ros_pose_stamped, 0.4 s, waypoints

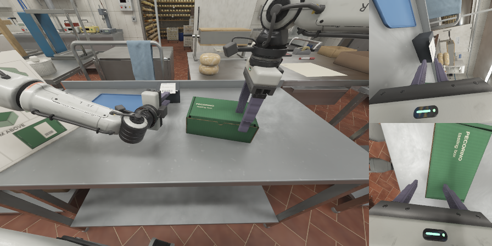R 496 -95 919, 0 0 -100, 100 0 0, 86. L 598 198 900, 98 1 -21, 21 -1 98, 26. Base. Head 13 41. Camera 152 18 1171, 73 16 -66, 22 -98 0
right_pose: {position: {x: 0.4959, y: -0.0949, z: 0.9194}, orientation: {x: 0.707, y: 0.707, z: 0.002, w: 0.001}}
right_gripper: {position: 0.0855}
left_pose: {position: {x: 0.5984, y: 0.1977, z: 0.9001}, orientation: {x: 0.548, y: 0.550, z: 0.451, w: 0.441}}
left_gripper: {position: 0.0258}
base: {forward: 0.0000, left: 0.0000, turn_left: 0.000}
head: {pan: 0.219, tilt: 0.721}

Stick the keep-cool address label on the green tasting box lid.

right_pose: {position: {x: 0.4959, y: -0.0949, z: 0.9054}, orientation: {x: 0.707, y: 0.707, z: 0.000, w: 0.001}}
right_gripper: {position: 0.0862}
left_pose: {position: {x: 0.5983, y: 0.1979, z: 0.8997}, orientation: {x: 0.547, y: 0.551, z: 0.449, w: 0.441}}
base: {forward: 0.0000, left: -0.0001, turn_left: -0.001}
